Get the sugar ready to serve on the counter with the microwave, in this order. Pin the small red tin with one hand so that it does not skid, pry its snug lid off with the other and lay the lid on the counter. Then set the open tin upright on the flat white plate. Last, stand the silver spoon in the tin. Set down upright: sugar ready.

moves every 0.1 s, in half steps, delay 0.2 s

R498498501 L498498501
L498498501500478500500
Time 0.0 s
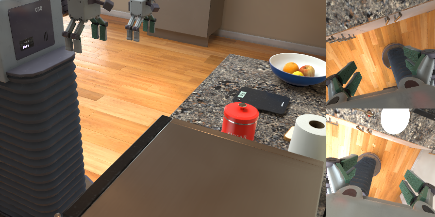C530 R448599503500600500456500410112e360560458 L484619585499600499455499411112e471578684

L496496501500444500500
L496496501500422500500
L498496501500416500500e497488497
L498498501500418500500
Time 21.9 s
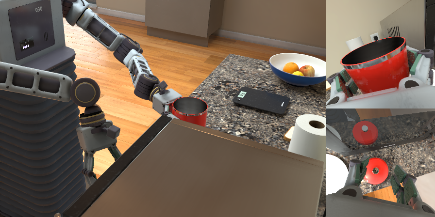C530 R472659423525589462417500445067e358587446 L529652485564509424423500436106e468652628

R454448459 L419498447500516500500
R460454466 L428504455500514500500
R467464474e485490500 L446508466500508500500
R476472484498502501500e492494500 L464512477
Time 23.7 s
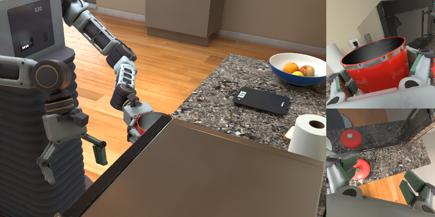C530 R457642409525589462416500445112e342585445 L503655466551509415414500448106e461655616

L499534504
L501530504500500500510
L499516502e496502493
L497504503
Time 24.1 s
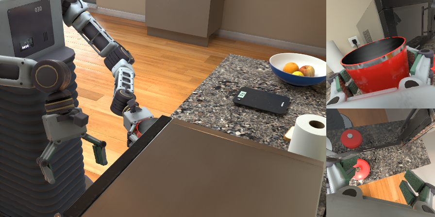C530 R456642409525589462416500445112e342585445 L503661466551509415414500448106e459658616

hold
hold
hold
hold
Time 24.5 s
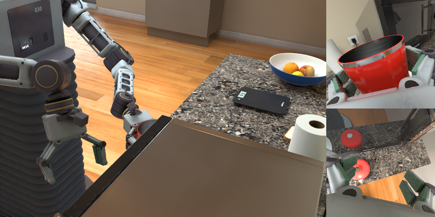C530 R456642409525589462416500445112e342585445 L502663466551509415414500448112e459659616

L484492530
L469488555
L460486575500502500500
L462482581504504501500
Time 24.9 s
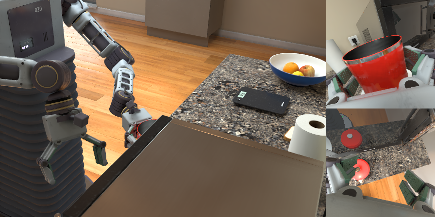C530 R457642408525589462416500445112e342585445 L500662469551509415414500448112e459659618

L478484578515508500500e548462575
L498484570525512501500
L515488558530516501500
R499498502 L522492546532516503500
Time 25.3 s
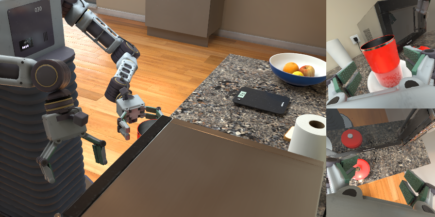C530 R456641409525589462416500445112e342585445 L494659485548515414412504452112e464659634

L527492540532516501500
L526490538532516501500
L527490540532516503500
L526490538530516503500
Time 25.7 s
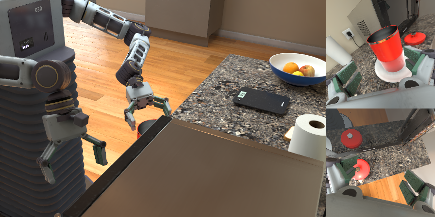C530 R456642409525589462416500445112e342585445 L499658494538535414407513464112e477639644

L526492538528514502500
L524494539530514501500e511432503
L526494538530514501500e506454500
L527494540532516503500e502482499
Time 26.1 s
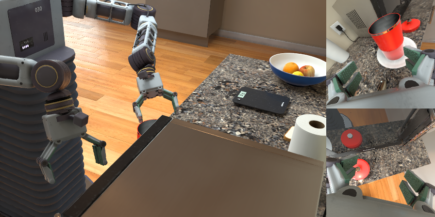C530 R456642409525589462416500445112e342585445 L504657501528553420404518478112e483619648

L526496544534518502500e502486493
L527498546534518502500e502482487
L531500547536518502500e502478480
L531500547536518502460e503476474
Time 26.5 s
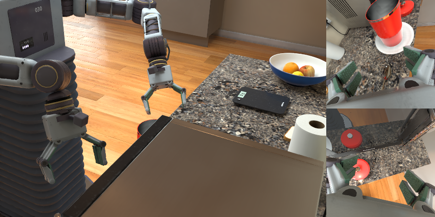C530 R456642409525589462416500445112e342585445 L510657510518571432402520495112e484612650

L530504550536518502460
L532502551536518502460
L535502552534516502460
L535508552536516502464
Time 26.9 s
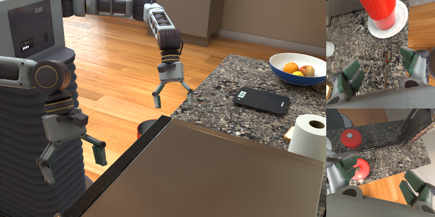C530 R456642409525589462416500445112e342586445 L516658518510585448402518511099e484607647

L535510554535518500500
L533510553535518500500
L536512556535518500500e496486453
Re511492501 L534512550534516500500e495486449
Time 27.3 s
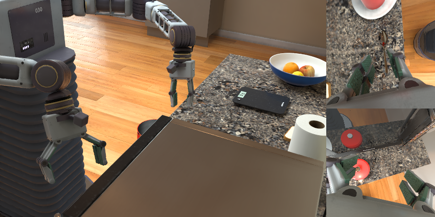C530 R456642409525589462416500445112e342586445 L524660529503595470405512528044e484604641

L530512545530514501500e493492450
L521522535523510499500e494506460
L511528522514506498500e496512472
L503528511e497514482
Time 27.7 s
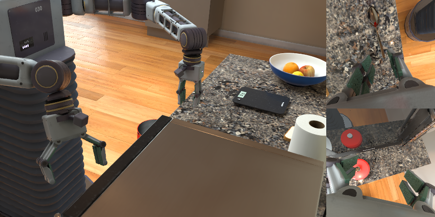C530 R456642409525589462416500445112e342585445 L532664540499600496409501542044e483601633

hold
L499498504500500500500
hold
hold
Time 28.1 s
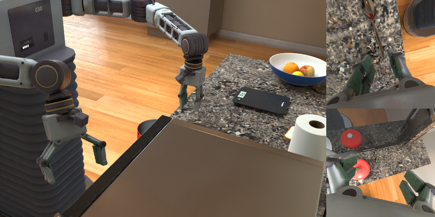C530 R456642409525589462416500445112e341585445 L533668542500600500410500544044e483603631

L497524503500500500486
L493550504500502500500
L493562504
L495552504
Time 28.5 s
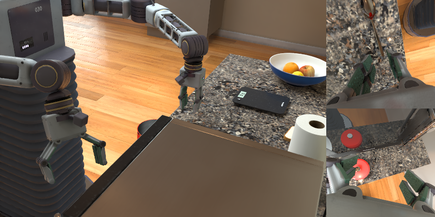C530 R456642409525589462416500445112e341585445 L533670541500600500410500544040e483603631

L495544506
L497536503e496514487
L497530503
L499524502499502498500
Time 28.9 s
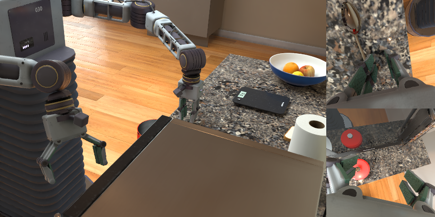C530 R456642409525589462416500445112e342585445 L532683542500600500411499545030e483609630

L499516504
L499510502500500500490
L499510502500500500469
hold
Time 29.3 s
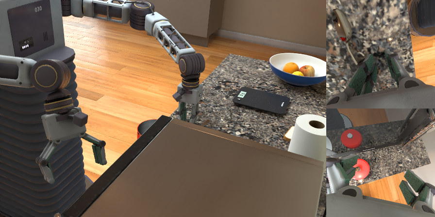C530 R456641409525589462416501445112e342585445 L531686542500600500411500546030e483611630

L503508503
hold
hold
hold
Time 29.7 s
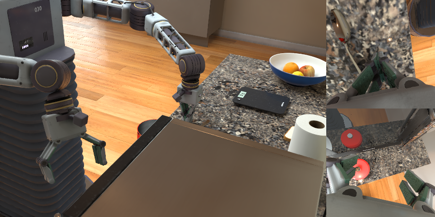C530 R456642409525589462416500445112e342585445 L531687542499600500411499546000e483611629

hold
L505480503499498498534
L512454505499500498540
L531438507499502496540
L552444512499504496530
L563462514499506496500
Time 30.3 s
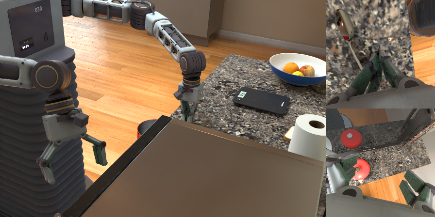C530 R457642409525589462416500445112e342585445 L533683542500600500411500546014e483610630

L563480514499506496500
L552492512499504496500
L538494509
L519496507499502498500
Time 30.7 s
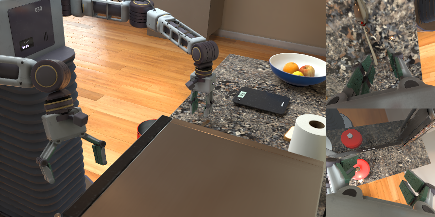C530 R456642409525589462416500445112e341585445 L543676544502600499413502548044e482607625

hold
hold
hold
L498516501501504502487
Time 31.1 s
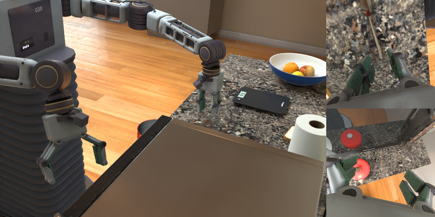C530 R456642409525589462416500445112e341585445 L551675545503600499413503550044e481608621

L499536498504506505500
L498544499503506503500
L496538501
L497530505
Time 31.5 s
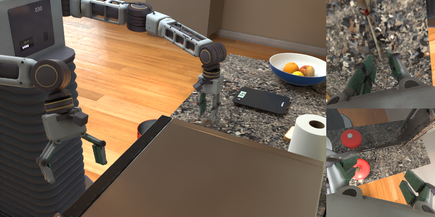C530 R456642409525589462416500445112e341585445 L551679544501600500415501552031e479610617

L496526507
L495514506
L495506506500500500500
hold
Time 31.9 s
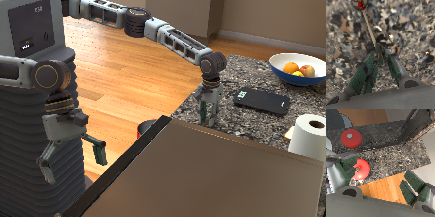C530 R456642409525589462416500445112e341585445 L551687544501600500415500553031e478614614

L497506503500500500468
hold
hold
L497506505
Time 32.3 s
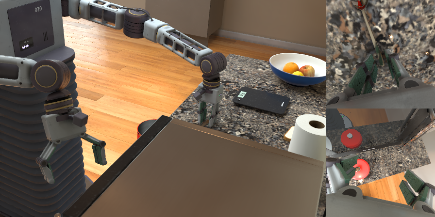C530 R456642409525589462416501445112e342585445 L551687544500600500415500553030e478614613

hold
hold
hold
hold
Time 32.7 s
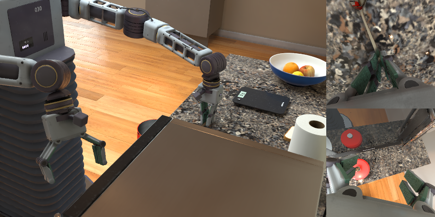C530 R456642409525589462416500445112e342585445 L551687544500600500415500553011e478614613

L495474504
L493442498499502498500e504468507
L485408486501510489500e512446517
L477394478501516483500
L473386466502520480500
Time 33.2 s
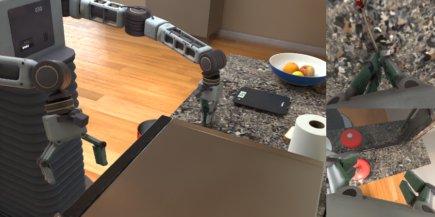C530 R457642409525589462416500445112e342585445 L551682543501600500416501554002e479611616

L475394466502520480500
L473396460502522480500
L476398461502522479500e492448488
L473404458503524476500
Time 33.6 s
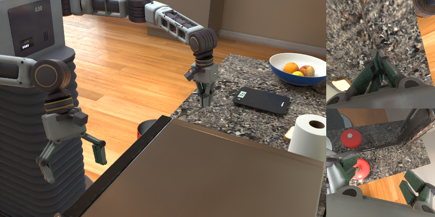C530 R456641409525589462416500445112e341585445 L546660536515599501425511565001e481599621

L470408455504526472500
L467418452504528472500
L469428453503528474500
L471438452503528474500e486470481
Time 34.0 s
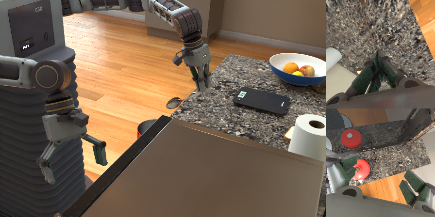C530 R457642409525589462416500445112e342585445 L541640527533594499441522577001e479588621

L471444452502528472500e487472479
L469450451502528472500e486474481
L469458453502526472500
L469462451504528472500
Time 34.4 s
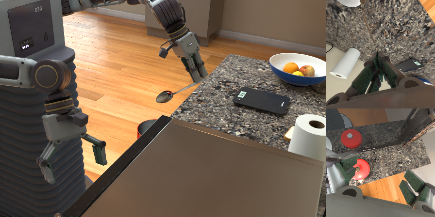C530 R456642409525589462416500445112e342585445 L535628517548587494460529587001e477580618

L469464453504528472500
L469464453502528472500
L469464451502528472500
L469468453503526474500e485486477
